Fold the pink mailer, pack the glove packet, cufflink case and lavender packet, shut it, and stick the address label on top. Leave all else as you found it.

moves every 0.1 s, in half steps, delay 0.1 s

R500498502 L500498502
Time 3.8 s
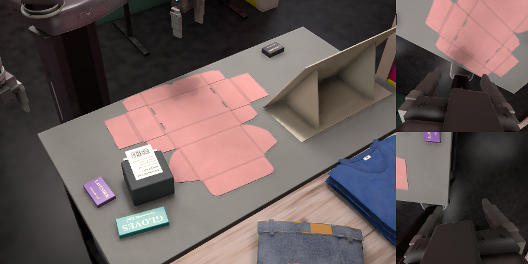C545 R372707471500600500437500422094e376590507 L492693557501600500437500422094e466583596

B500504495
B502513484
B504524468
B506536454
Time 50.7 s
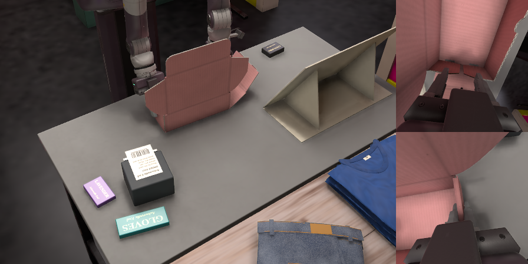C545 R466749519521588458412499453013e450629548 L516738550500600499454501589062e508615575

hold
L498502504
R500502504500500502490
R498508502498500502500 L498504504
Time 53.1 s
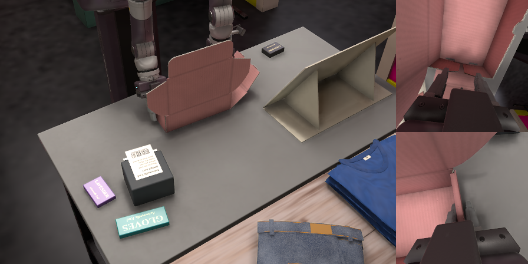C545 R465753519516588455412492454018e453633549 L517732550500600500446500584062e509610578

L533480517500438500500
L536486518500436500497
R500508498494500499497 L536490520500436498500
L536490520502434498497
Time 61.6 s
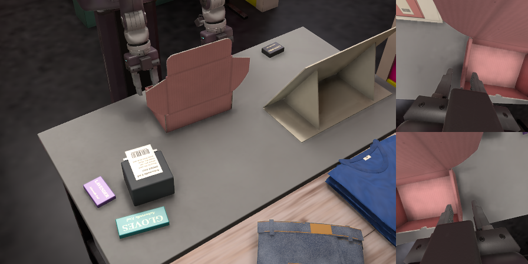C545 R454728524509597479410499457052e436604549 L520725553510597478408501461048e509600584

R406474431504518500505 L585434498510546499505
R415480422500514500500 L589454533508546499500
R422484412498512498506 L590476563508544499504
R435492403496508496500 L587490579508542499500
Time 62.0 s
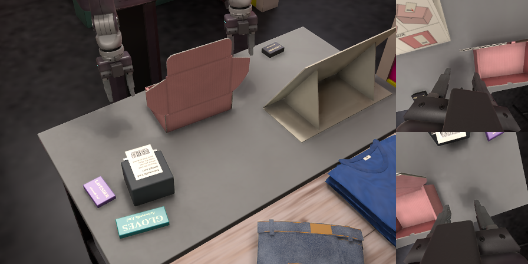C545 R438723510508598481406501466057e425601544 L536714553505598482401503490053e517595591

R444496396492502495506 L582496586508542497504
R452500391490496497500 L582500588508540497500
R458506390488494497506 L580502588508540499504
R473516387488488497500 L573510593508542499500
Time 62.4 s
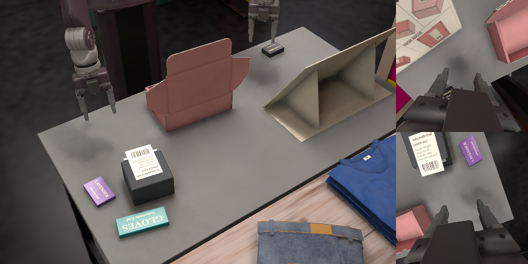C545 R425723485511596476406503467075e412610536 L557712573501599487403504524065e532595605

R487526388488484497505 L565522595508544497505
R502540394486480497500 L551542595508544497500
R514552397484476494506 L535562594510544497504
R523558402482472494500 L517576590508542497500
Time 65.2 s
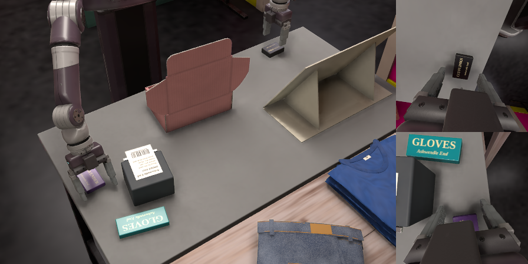C545 R428754446525590464419500442083e410660522 L571742615499600500442500581078e553617621

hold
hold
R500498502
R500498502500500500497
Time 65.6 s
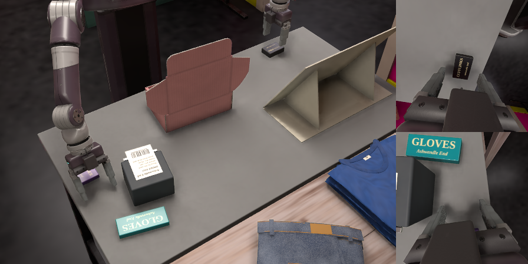C545 R428754446525590464419500442080e410660522 L571742615499600500442500581078e553617621

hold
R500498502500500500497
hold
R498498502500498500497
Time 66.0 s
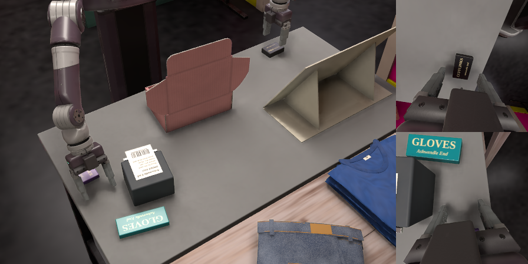C545 R429754446525590464419500442074e410660522 L571742615499600500442500581078e553617621

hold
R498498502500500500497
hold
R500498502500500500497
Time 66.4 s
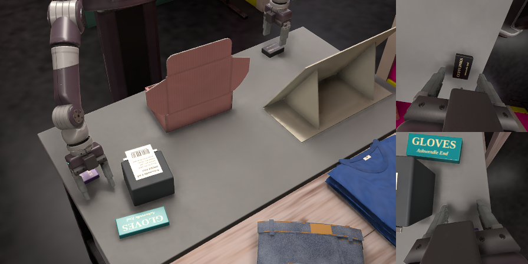C545 R428754446525590465419500441068e410660522 L571742615499600500442500581078e553617621

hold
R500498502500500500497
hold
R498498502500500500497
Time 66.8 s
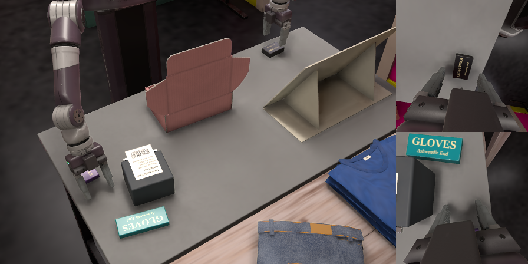C545 R429754446525590465419500441062e410660522 L571742615499600500442500581078e553617621

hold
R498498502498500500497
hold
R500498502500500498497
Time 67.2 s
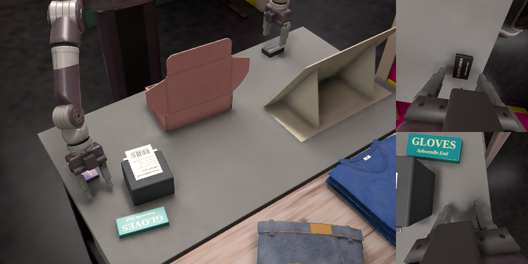C545 R428754446525590464419499441056e410660522 L571742615499600500442500581078e553617621

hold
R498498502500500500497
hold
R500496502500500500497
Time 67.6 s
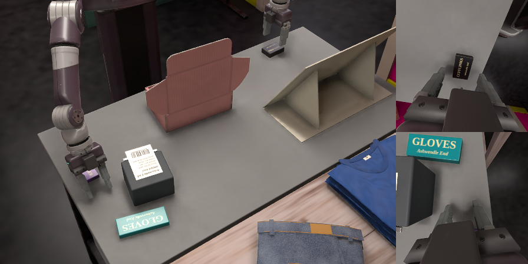C545 R428754446526590465419500441050e409660522 L571742615499600500442500581078e553617621

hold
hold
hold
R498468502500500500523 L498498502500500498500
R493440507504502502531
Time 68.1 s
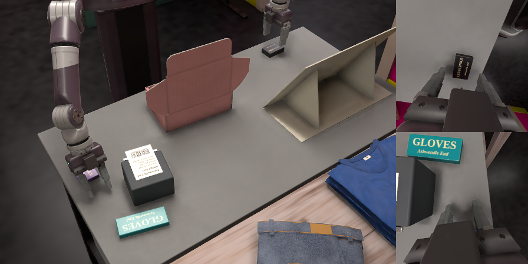C545 R428754446526590465419500441047e410660522 L571742615499600500442500581078e553617621

R470446543521502514500 L500496502
R442468583540504526508
R426476599549506533500
R427478595549506535500
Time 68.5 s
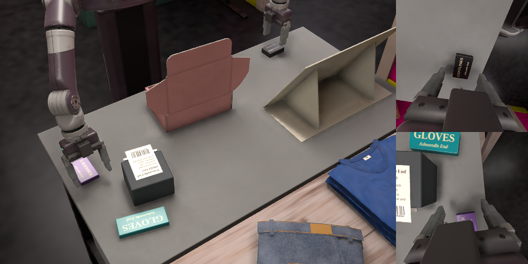C545 R422744454517596477418501442086e409645521 L571741615500600500442500581078e553617621

R454486560532504523500
R482494524
hold
R498498502
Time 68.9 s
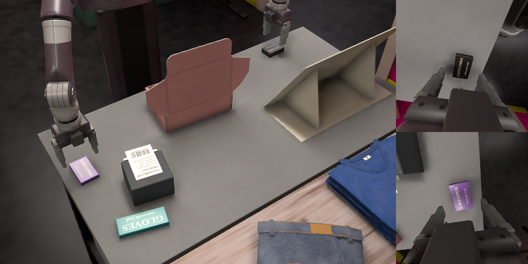C545 R413741467500600500416500445086e409639521 L571741615500600500442500581078e553617621

R498502502
R500526500500498500500
R502552498500496500500
R502564500500496500500
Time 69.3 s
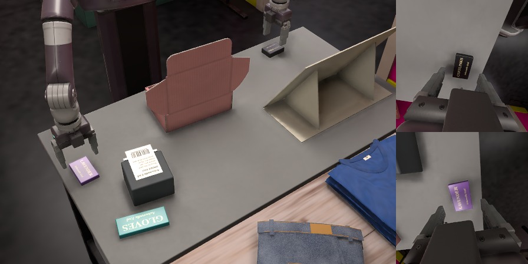C545 R413744467500600500417500444086e409642520 L571741615500600500442500581078e553617621

R500556500
R500532502
R498510502
hold
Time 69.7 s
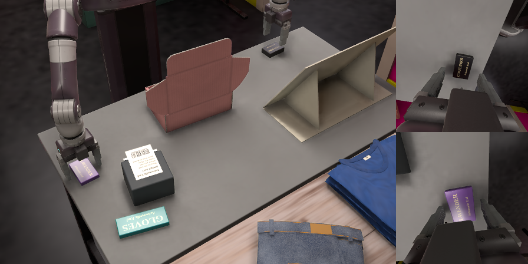C545 R413755467500600501418500443086e409653520 L571741615500600500442500581078e553617621

R500498502500500500497
R500498502
R500498502500500500497
hold
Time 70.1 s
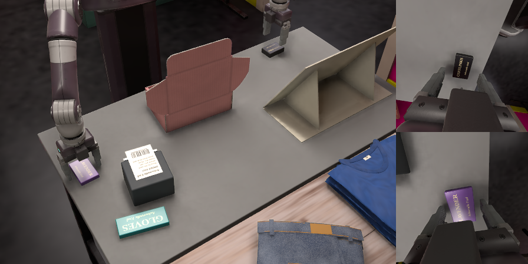C545 R413755467500600500418500443083e409653520 L571741615500600500442500581078e553617621

hold
R498498502500500500497
hold
R498498502500500500497
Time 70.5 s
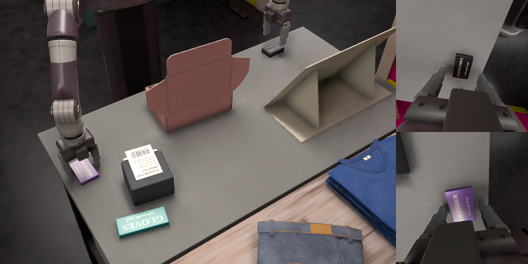C545 R413755467500600500418500443077e409653520 L571741615500600500442500581078e553617621

hold
R500498502498500500497
hold
R500498502500500500497
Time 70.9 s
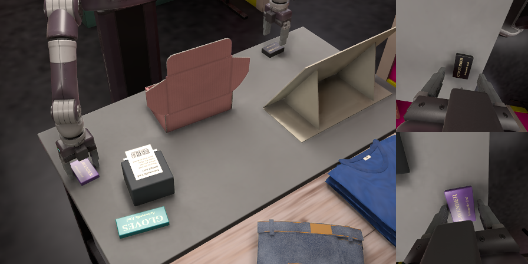C545 R413755467500600500418500443071e410653520 L571741615500600500442500581078e553617621

hold
R498498500500500500497
hold
R500498502500500500497
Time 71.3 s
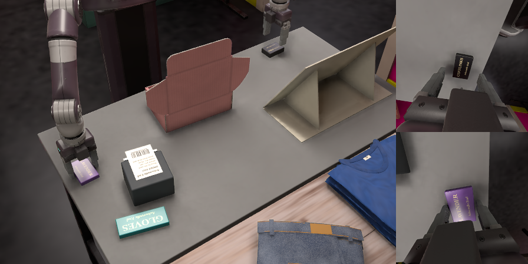C545 R413755467500600500418500443065e409653520 L571741615500600500442500581078e553617621

hold
R500498502500500500497
hold
R498500502500500500497
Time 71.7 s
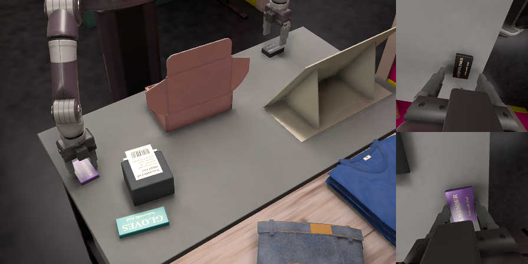C545 R413755467500600500418500443059e410653520 L571741615500600500442500581078e553617621

hold
R498500502500500500497
hold
hold
R498466502
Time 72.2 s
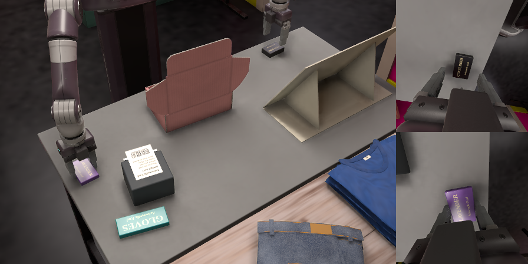C545 R413755467500600500418500443057e410653520 L571741615500600500442500581078e553617621

R499432508 L498498500
R504416539
R511420575500502500500
R513422592500504500500
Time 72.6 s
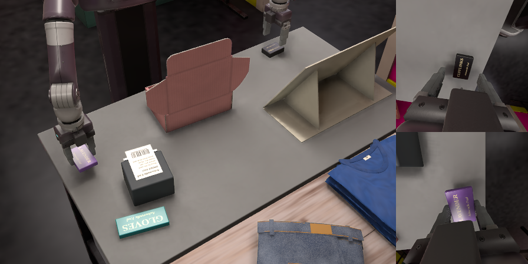C545 R414740475500600499417499444057e410632523 L571741615500600500442500581078e553617621

R517426596502504500500
R527434597502504500500
R537446596
R553462596502504498500
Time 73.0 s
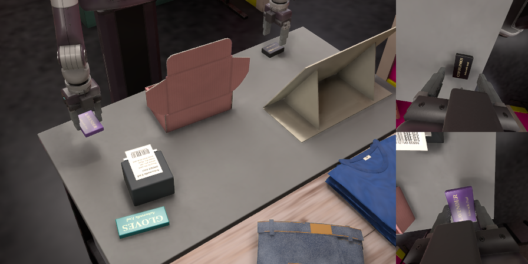C545 R420726495499600499416499446057e414611534 L571741615500600500442500581078e553617621

R567476593
R578488590504502500500
R584496588502504500500
R584498584502504498500
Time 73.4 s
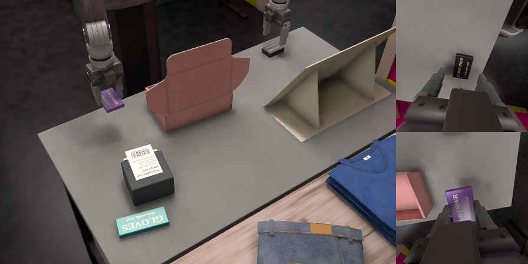C545 R436723514499600499414499448057e425604544 L571741615500600500442500581078e553617621

R584498586
R584500584502502498500
R587502581502504498500
R595510561500504498500
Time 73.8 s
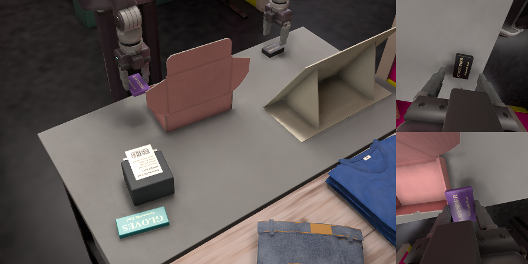C545 R454724532499600500413499450057e438602554 L571741615500600500442500581078e553617621

R601518536500504498500
R603530498
R591536471502502498500
R555524473
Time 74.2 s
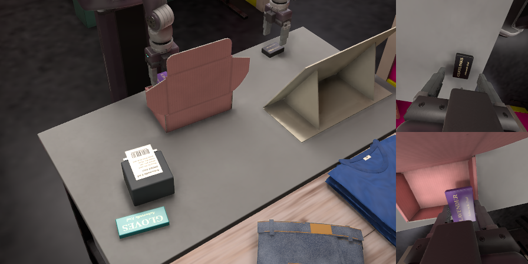C545 R475730533498600500412498453057e451611555 L572741615500600500442500581078e552617620

R519508490500502496500
R502498500
hold
hold
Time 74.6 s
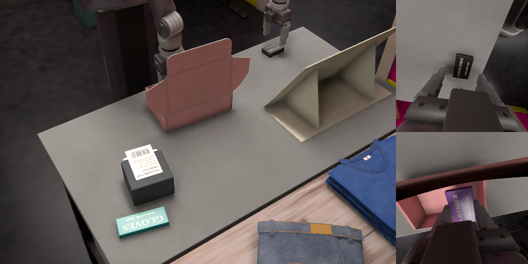C545 R477731531500600500412500453057e452613555 L571741615500600500442500581078e552617621

hold
R500500498
L498498498
hold
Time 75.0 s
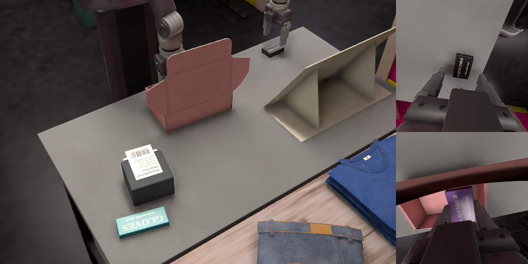C545 R478731531500600500412500453057e452613554 L572742615500600500442500581078e552617621

hold
hold
R500538500
R500578500
R498590500
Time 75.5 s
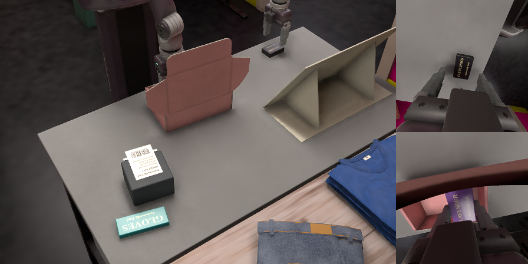C545 R478737531499600500412500453057e454620552 L571741615500600500442500581078e552617620

R498578500
R498562502498502498500 L496498502
R498544502
R498522502
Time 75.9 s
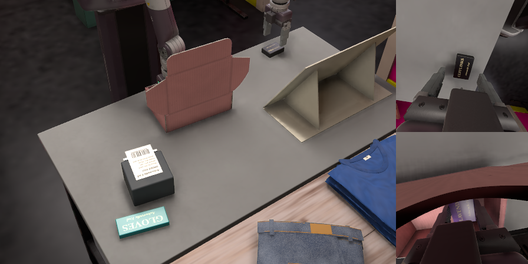C545 R478753531500600500411500454057e457632550 L571742615500600500442500581078e552617620

R498506502500500500513
hold
R498500500
hold
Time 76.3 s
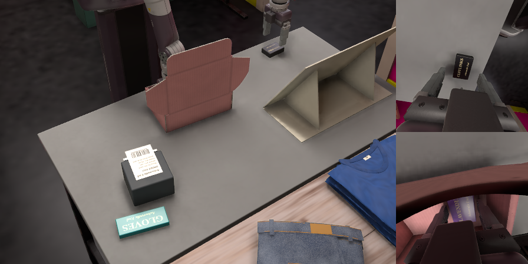C545 R478755531500600500411500454070e457633550 L571742615500600500442500581078e552617620

hold
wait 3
R496498502
hold
hold
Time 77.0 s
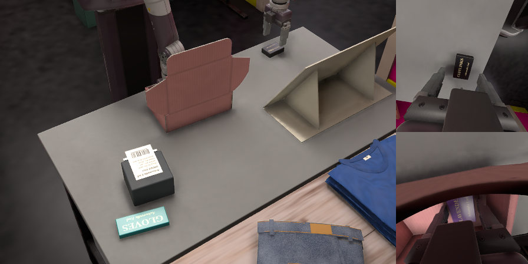C545 R478755531500600500411500454070e457633550 L571742615500600500442500581078e552617620

hold
R498454502 L500526504500498500500
R498408502 L499554508500496500500
R500390502 L499562508500496500500
R498400502 L498554504
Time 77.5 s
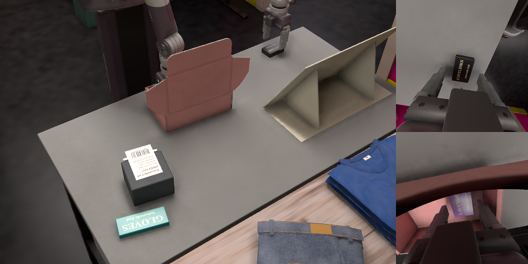C545 R478745531500600500411500454070e455625552 L572748615500600500441500581078e555622620

R496436502 L496532502
hold
hold
L500496500500500500497
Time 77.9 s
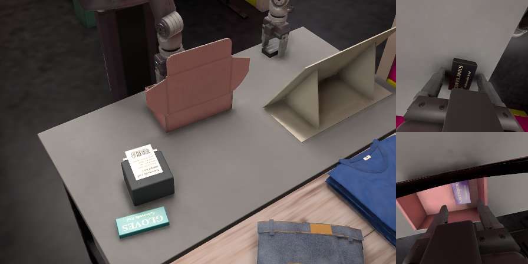C545 R478732531500600500411500454070e452613554 L571755616500600500440500580078e556630620

hold
L498498502
L498498502500500500497
hold
